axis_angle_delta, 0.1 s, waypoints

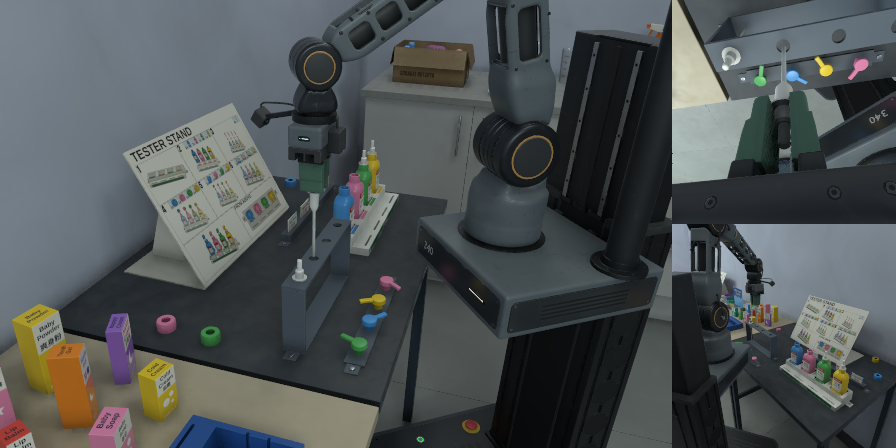R 416 -29 271, 0 0 -100, -58 -81 0, 13. Base. Camera 662 788 609, -30 -85 -44, -95 32 2

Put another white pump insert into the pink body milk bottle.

position: -0.6 -1.9 1.0; rotation: -0.94 0.10 -0.32 0.5; gripper: 0.8
base: 0.0 0.0 0.0
